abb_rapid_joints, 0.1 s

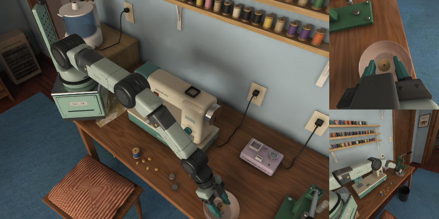R joints 45 85 -1 41 4 16 -3, 558 -588 38, 44 -43 -79, -70 -71 0, 53. Camera 337 -941 951, 4 69 -72, 100 -7 -2
MoveAbsJ [44.6,85.2,-1.5,40.8,4.2,16.0,-3.1], vmax, fine, tool0;
g_MoveTo 52.9;

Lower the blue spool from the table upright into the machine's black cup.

MoveAbsJ [44.6,84.7,-1.5,41.4,4.2,15.9,-3.1], vmax, fine, tool0;
